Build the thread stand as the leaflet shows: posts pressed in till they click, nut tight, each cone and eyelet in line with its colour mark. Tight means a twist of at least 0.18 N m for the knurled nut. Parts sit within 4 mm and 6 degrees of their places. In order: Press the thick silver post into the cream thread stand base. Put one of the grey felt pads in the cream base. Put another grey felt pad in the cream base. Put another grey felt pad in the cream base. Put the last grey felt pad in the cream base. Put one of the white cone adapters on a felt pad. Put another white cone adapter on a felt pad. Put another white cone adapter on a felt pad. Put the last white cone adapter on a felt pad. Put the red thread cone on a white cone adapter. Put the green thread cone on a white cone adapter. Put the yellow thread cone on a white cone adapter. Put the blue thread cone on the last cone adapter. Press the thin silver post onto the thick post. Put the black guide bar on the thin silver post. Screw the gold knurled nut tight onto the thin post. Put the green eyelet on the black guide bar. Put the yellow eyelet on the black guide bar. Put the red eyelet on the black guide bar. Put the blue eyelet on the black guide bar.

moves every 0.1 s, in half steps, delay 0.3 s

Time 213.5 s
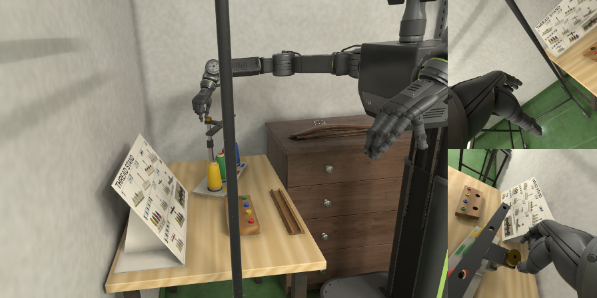C521 R476586563499600500451500413029t501509603i513565605m505536562r492534555l482533550e560541592 L570555380500600500599500514081t513510603i518411604m503410605r489410602l476412586e668515376

R478500482t505507500
R474500493t501511500
R471500503t497514500
R475500513t495515500
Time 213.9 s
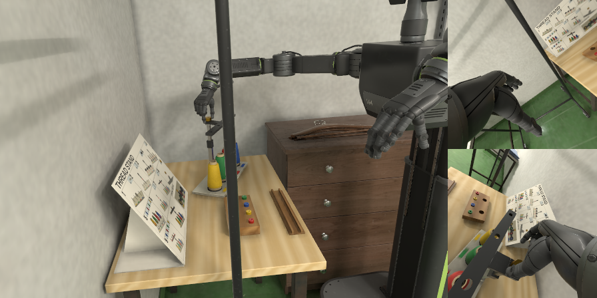C521 R477586558500600500456500410039t516499604i513565605m505536562r492534555l482533550e557542588 L570555379500600500599500514081t513510603i518411604m503411605r489410602l476412586e668515376

R481500524t492515500
R491502530t489512500
R501502533t487509500
R512502531t485505500
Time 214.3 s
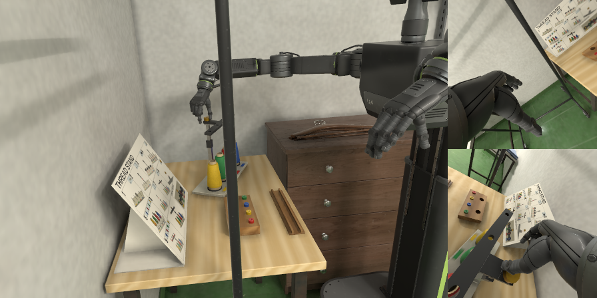C521 R472586558500600500456500410027t526511604i513565605m505536562r492534555l482533550e553542582 L571555379500600500599500514081t513510603i518411604m503410605r489410602l476412586e668515376

R523502525t483500501
R528502516t483495501e525494547
R529502507t481490501
R526502497t479487500
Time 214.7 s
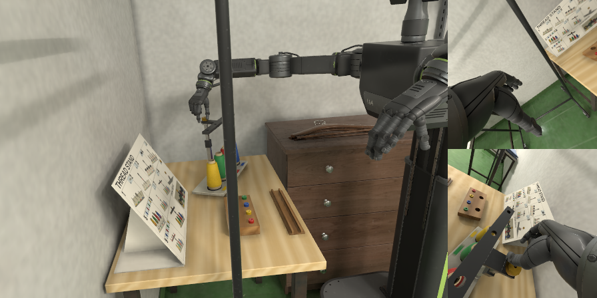C521 R473586561500600500456500410014t523524603i513565605m505536562r492534555l482533550e555542584 L571555379500600500599500514081t513510603i518411604m503410605r489410602l476412586e668515376

R518502488t480484500
R505502481t481486499
R494502479t484487498
R483502483
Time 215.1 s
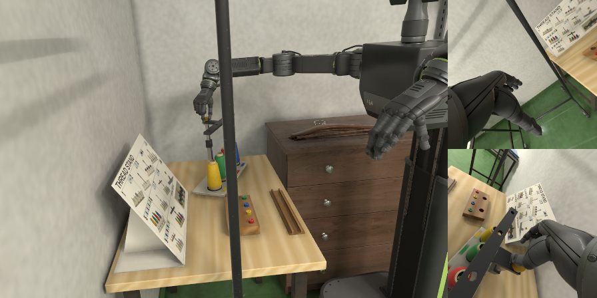C521 R478586561499600500456500410017t514521604i513565605m505536562r492534555l482533550e559541591 L571555379500600500599500514081t513510603i518411604m503410605r489410602l476412586e668516376

R477502488t487494497
R481502495t489498498
R487502500500498500500t490503498
Rt491506499
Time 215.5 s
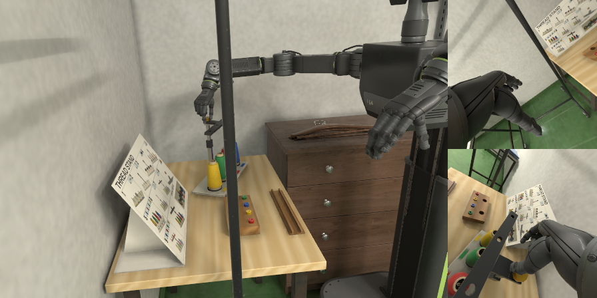C521 R477586557500600500456500410032t509506604i513565605m505536562r492534555l482533550e557541588 L570555379500600500599500514081t513510603i518411604m503410605r489410602l476412586e668516376

Rt492509499
Rt492510499
Rt492511499
Rt492511499
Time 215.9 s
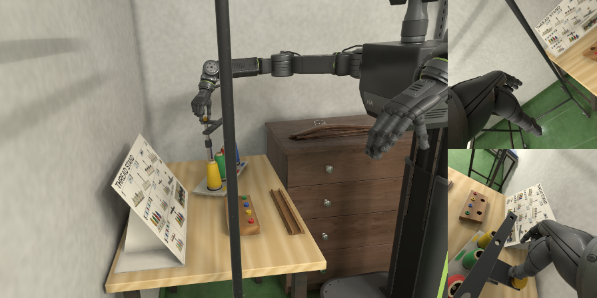C521 R475586556500600500456500410035t509503604i513565605m505536562r492534555l482533550e556541586 L571555379500600500599500514081t513510603i518411604m503410605r489410602l476412586e668516376

Rt493511499
Rt493508499
hold
Rt499498500
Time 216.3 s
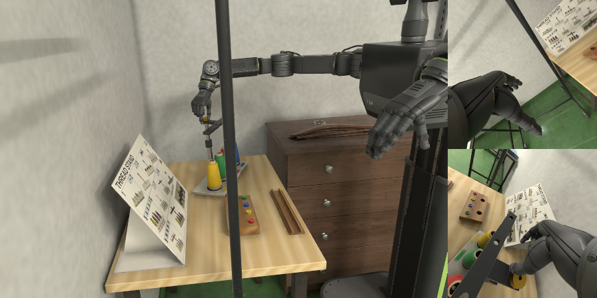C521 R475586556500600500456500410021t511517604i513565605m505536562r492534555l482533550e556541586 L571555379500600500599500514081t513510603i518411604m503411605r489410602l476412586e668516376

Rt502496501
R495498507t504495501
R485498510t505493501
R481500518t506492501
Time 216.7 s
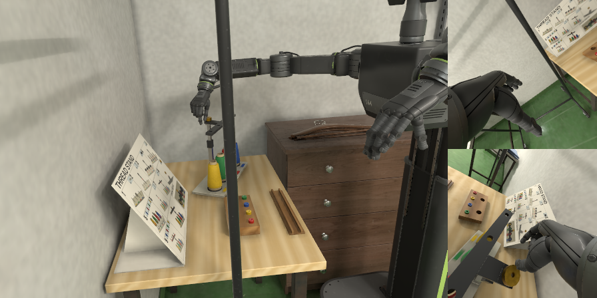C521 R474586557500600500456500410019t505520603i513565605m505536562r492534555l482533550e556541586 L570555379500600500599499514081t513510603i518411604m503410605r489410602l476412586e668516376

R487500526t505491501
R497502531t504491501
R509502534t502490500
R520502530t502488500
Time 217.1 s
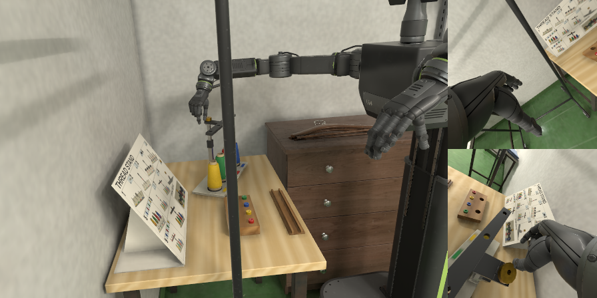C521 R472586558500600500457500410020t511518604i513565605m505536562r492534555l482533550e553541581 L570555379500600500599500514081t513510603i518411604m503411605r489410602l476412586e668516376

R529502526t503486501
R534500513t505486501
R536498499t507490501
R530498483t504499500
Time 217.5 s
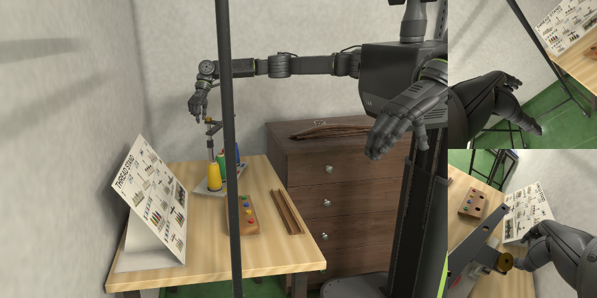C521 R472586562500600501457500410022t509516604i513565605m505536562r492534555l482533550e555542584 L570555379501600500599499514081t513510603i518411604m503411605r489410602l476412586e668516376

R521500475t499506500
R507500471t498508500
R497500471t498507500
R487498477t497507500
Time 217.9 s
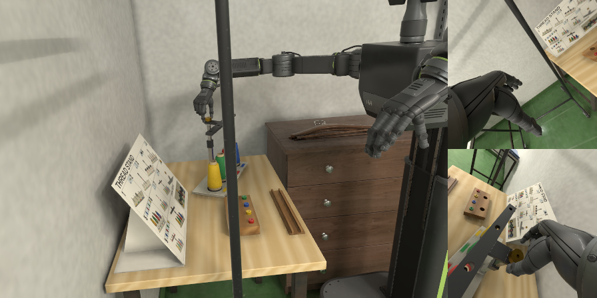C521 R477586562500600501456500410033t515505605i513565605m505536562r492534555l482533550e559542591 L571554379500600500599500514081t513510603i518411604m503410605r489410602l476412586e668516376

R478498482t496508499
R471498493t495510499
R468500502t492510499
R473500517t490508499
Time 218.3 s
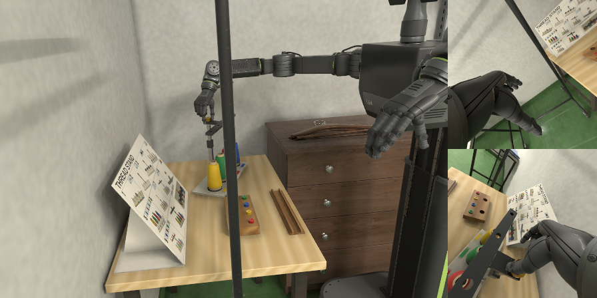C521 R476586558500600500456500410031t518508605i513565605m505536562r492534555l482533550e557542588 L571554379500600500599500514081t513510603i518411604m503411605r489410602l476412586e668516376

R482502528t489502500
R498502533t492498500
R510498531t496497500
R520498525t501495500e513496525
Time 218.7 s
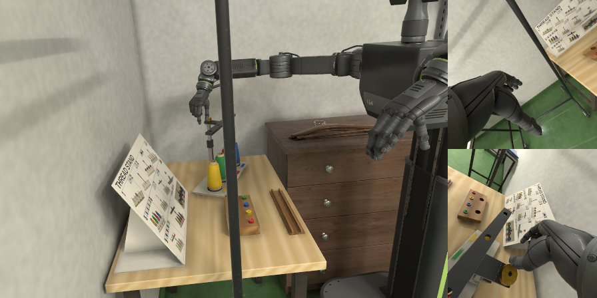C521 R472586558500600500456500410019t512519604i513565605m505536562r492534555l482533550e553542581 L570555378501600500599499514081t513510603i518411604m503411605r489410602l476412586e668516376

R527498517t505495501e520494538
R531500506t506495501
R530500496t507497501
R529498484t509498501
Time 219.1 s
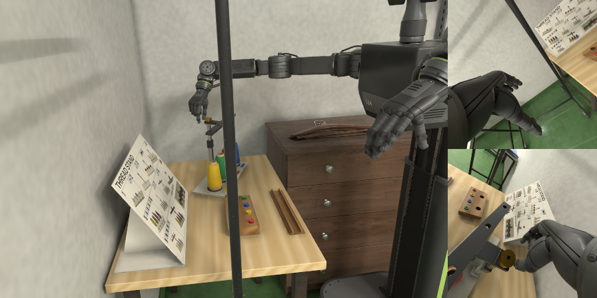C521 R473587563500600500456500410022t507516604i513565605m505536562r492534555l482533550e555542585 L570555379500600500599500514081t513510603i518411604m503411605r489410602l476412586e668515376

R523496474t509501501
R513496469t509504500
R498498468t505506500
R484500474t501506499
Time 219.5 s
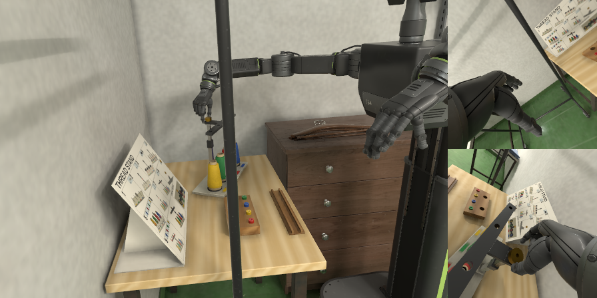C521 R477587563500600501456500410031t511508605i513565605m505536562r492534555l482533550e559541591 L570555380500600500599500514081t513510603i518411604m503410605r489410602l476412586e668515376

R476500483t499504499
R473498496t497504499
R474500506t495502500
R478500518t493500501
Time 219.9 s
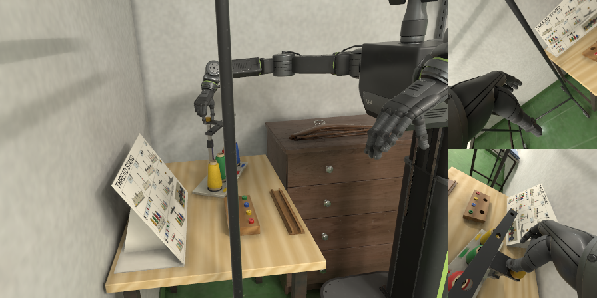C521 R476587557500600500456500410026t520512604i513565605m505536562r492534555l482533550e557542588 L570555379500600500599500514081t513510603i518411604m503411605r489410602l476412586e668516376

R485502525t492498501
R495502532t490495501
R505502535t490492500
R508502529t492489500
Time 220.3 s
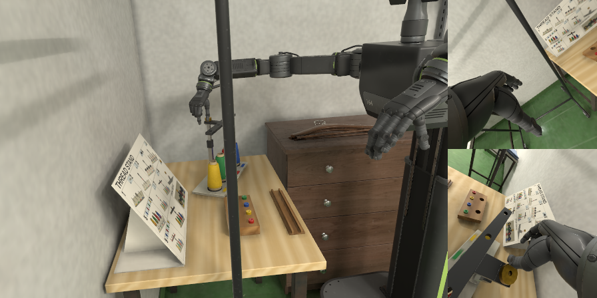C521 R472586558500600500456500410018t519520604i513565605m505536562r492534555l482533550e553542581 L570555379500600500599500514081t513510603i518411604m503410605r489410602l476412586e668515376

Rt496487501
Rt500488501
Rt503496501
Rt504502500
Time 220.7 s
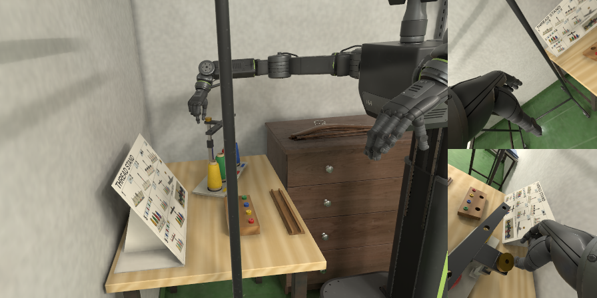C521 R472587562500600500456500410021t508517604i513565605m505536562r492534555l482533550e553542582 L570555379500600500599499514081t513510603i518411604m503410605r489410602l476412586e668515376

Rt504504500
hold
Rt503503500
R506498501t503503500
